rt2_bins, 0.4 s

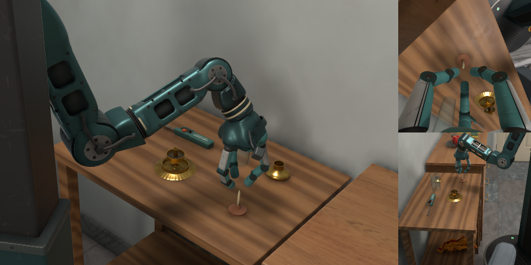R 283 -356 84, 0 0 -100, 12 99 0, 26, tips 0 -21 152, 18 11 152, -18 11 152. Base. Camera -752 -383 812, 85 10 -52, 14 -99 5

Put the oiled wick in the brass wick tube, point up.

0 125 124 126 128 128 128 211 128 128 128 128 128 128 128 128 128 128 128 128
